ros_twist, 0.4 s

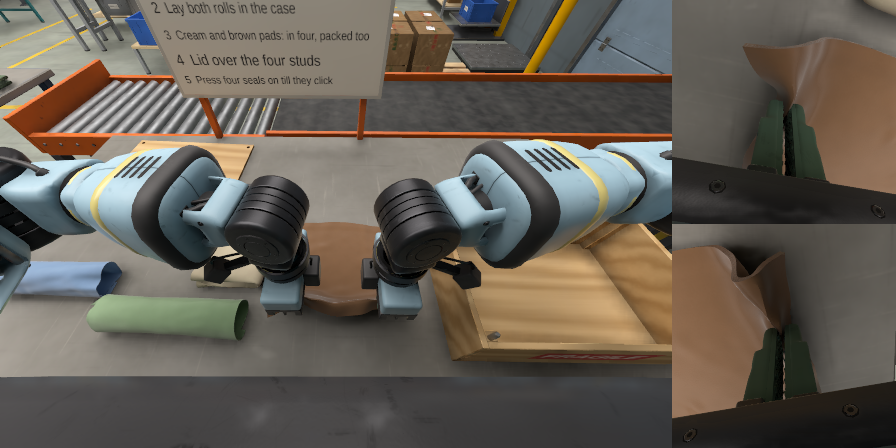R 339 -81 74, -3 0 -100, -100 2 3, 4. L 346 67 74, -2 -1 -100, 100 -1 -2, 4. Base. Head 0 53. Camera 196 0 480, 60 0 -80, 0 -100 0

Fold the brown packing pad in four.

right_twist: {linear: {x: 0.079, y: -0.003, z: 0.043}, angular: {x: 0.00, y: 0.18, z: 0.00}}
right_gripper: {position: 0.004}
left_twist: {linear: {x: 0.084, y: -0.004, z: 0.043}, angular: {x: 0.02, y: 0.18, z: 0.00}}
left_gripper: {position: 0.004}
cmd_vel: {linear: {x: 0.000, y: 0.000}, angular: {z: 0.000}}
head: {pan: 0.00, tilt: 0.00}
